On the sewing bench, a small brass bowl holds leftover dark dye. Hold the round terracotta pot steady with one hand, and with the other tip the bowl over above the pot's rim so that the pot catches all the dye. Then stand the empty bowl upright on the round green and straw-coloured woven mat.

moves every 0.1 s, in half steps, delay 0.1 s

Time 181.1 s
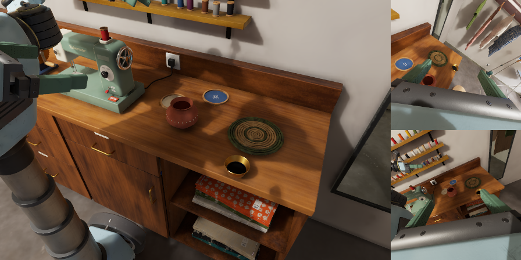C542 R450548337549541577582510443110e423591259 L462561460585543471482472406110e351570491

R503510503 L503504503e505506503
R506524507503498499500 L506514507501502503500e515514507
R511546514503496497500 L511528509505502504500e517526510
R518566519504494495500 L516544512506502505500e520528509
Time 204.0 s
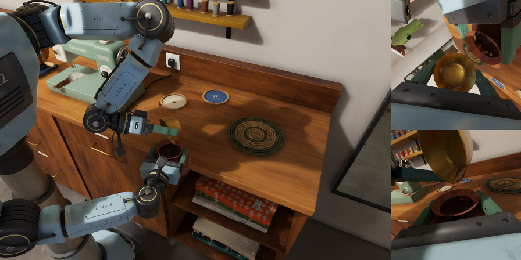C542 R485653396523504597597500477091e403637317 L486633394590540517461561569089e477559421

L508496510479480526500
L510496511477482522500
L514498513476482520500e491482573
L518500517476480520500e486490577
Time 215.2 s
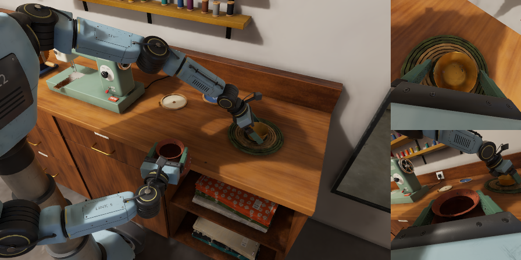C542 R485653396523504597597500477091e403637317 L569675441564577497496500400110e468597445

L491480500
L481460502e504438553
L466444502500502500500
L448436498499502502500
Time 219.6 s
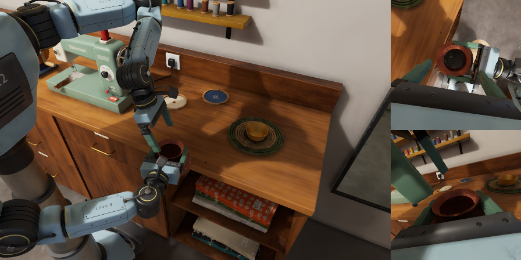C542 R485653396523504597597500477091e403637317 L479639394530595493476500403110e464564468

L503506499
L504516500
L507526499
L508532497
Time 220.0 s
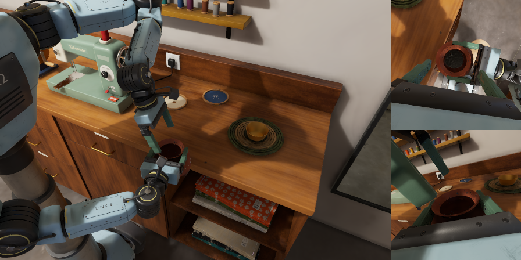C542 R485653396523504597597500477091e403637317 L480641394530595493476500403110e464565468

L509534495
L509534495
L510536498
L510536498
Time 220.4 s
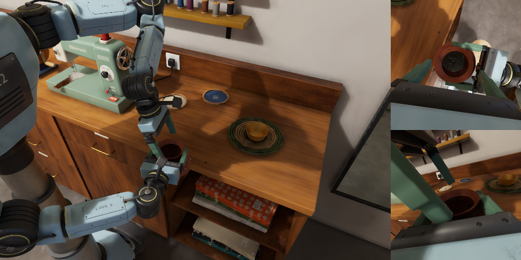C542 R485653396523504597597500477091e403637317 L482649393530595493477500403110e466570466

L507528499
L503518497
L502512501
L503508503503498499460
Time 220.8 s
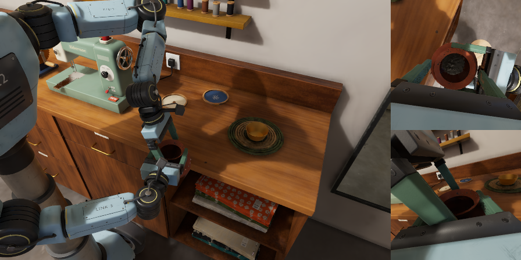C542 R485654395523503597597500477091e403637318 L483653392530595491476499403110e466572465

L503508503503498499460
L505508504504498500460
L500508500504500500460
L500504500503500499490
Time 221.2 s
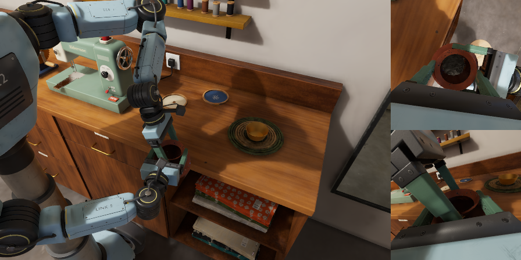C542 R485654395523504597597500477091e403637317 L484654393530595492476499403089e466572465

L500504500503498499490
L500504500502498501490
L500504500500500500500
R500490504503502499520
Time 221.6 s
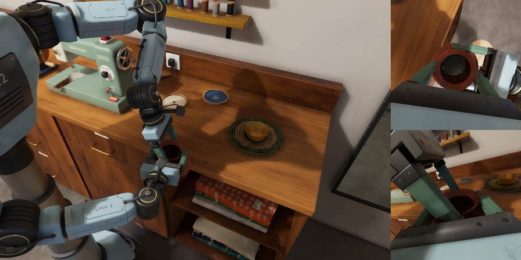C542 R485654395523504597597500477091e403637317 L484654393530595493477500403089e466572464

hold
R499498502500500500500
hold
R500502496
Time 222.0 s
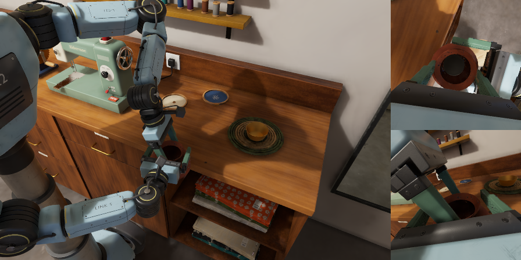C542 R485652396523503597597500477110e403637317 L484655393530595493477500403089e466572464

R496502485
R491500467
R483498437
R473496415 L500496500
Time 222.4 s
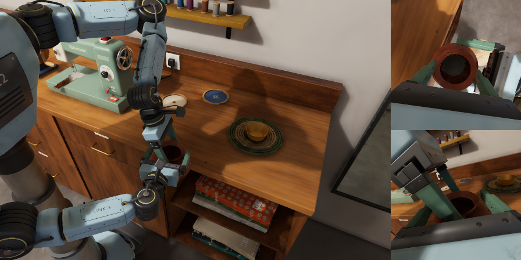C542 R484652391523504597597500477110e400639312 L484655393530595492477500403089e466572464

R456488414e442526440 L502496510
R444482426 L505494522
R450482451 L511494547
R466486473 L520492566
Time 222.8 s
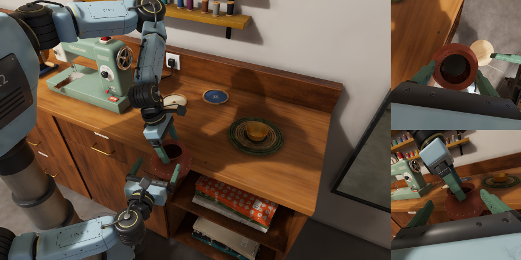C542 R474649374523504597597500477110e388643300 L485654396530595492476500403089e463572469

R484494488 L527490590
L530490602503500499500
L530488606
L529488604
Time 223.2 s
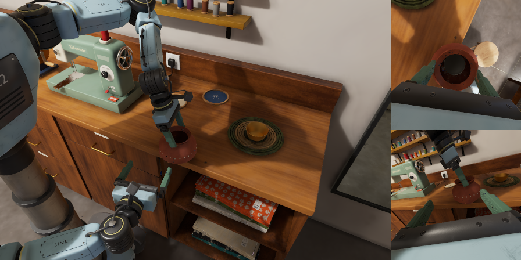C542 R471648372523504597597500477110e386644298 L490653413530595492476500403089e454570481

L529486604500502500500
L528488606
L531488605
L529490599503500499500
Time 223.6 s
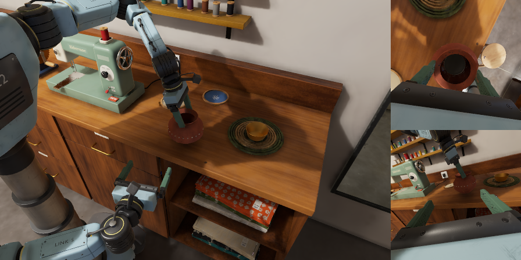C542 R471648372523503597597500477110e386644298 L496651435530595492475499403089e438569493

L524496582
L517506563
L509516542
L506520525
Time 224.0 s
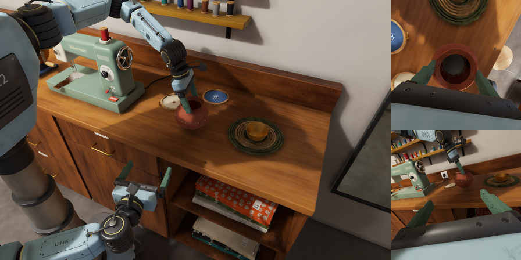C542 R471648372523503597597500477110e386644298 L501651454530595492475500403089e430569498

L503524512
L502526505
L499524502
L498518499
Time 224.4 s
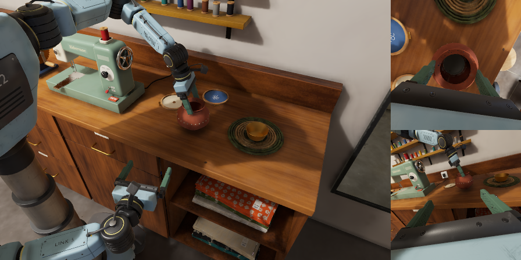C542 R471648372523504597597500477110e386644298 L502657457530595493475500403089e431570497

L498510499
hold
hold
hold
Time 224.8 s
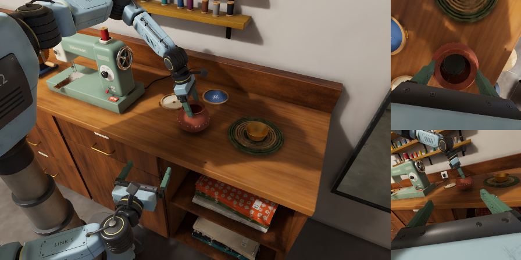C542 R471648372523503597597500477110e386644298 L502659457530595492475500403088e432570497

L497504501502502501522
hold
L500502500
hold
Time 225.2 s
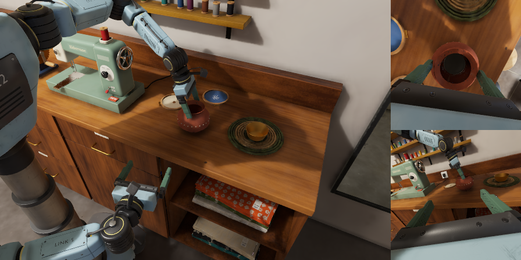C542 R471648372523503597597500477110e386644298 L502659457530595492474500403110e432570497

L500496500
L497486501
L493468501
L488450503500498500500
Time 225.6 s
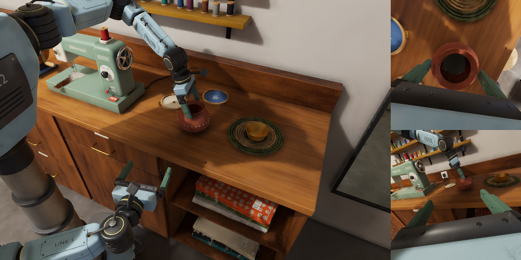C542 R471648372523503597597500477110e386644298 L502658457530595492474500403110e431570497

L485438504
L484434506
L487444505
L492462503
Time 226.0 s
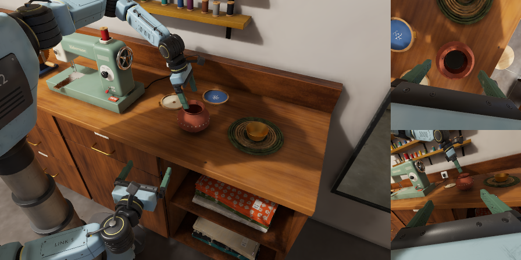C542 R471648372523503597597500477110e386644298 L498646458530595493475500403110e424569500

L496480500
hold
L500498500
hold
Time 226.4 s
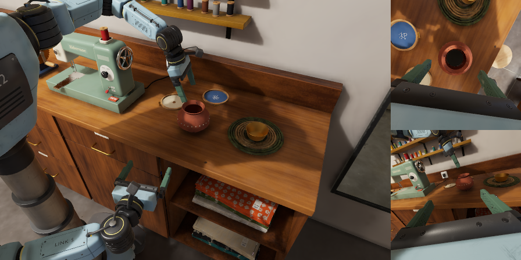C542 R471648372523503597597500477110e386644298 L497640458530595493475500403110e421569501

hold
hold
hold
hold
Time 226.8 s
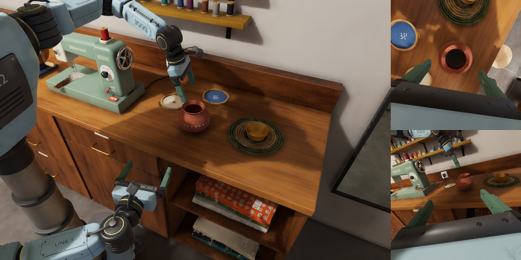C542 R471648372523503597597500477110e386644298 L497640458530595493475500403110e421569501

hold
hold
hold
hold
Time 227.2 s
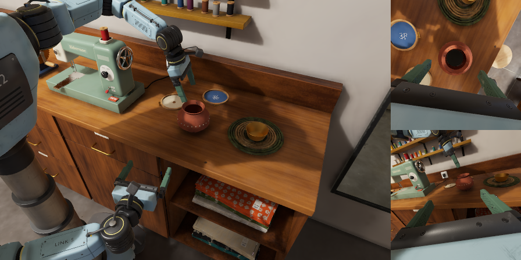C542 R471648372523503597597500477110e386644298 L497640458530595493475500403110e421569501

hold
hold
hold
hold
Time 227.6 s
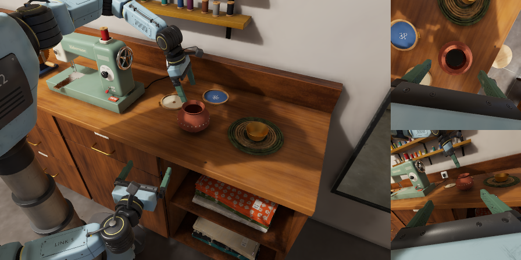C542 R471648372523503597597500477110e386644298 L497640458530595493475500403110e421569501

hold
hold
hold
hold
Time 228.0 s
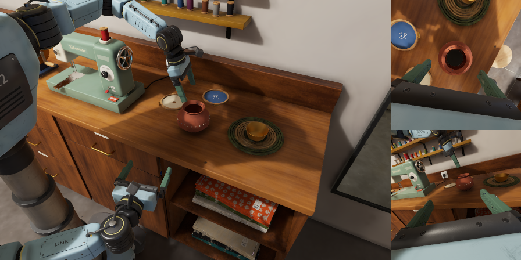C542 R471648372523503597597500477110e386644298 L497640458530595493475500403110e421569501

done
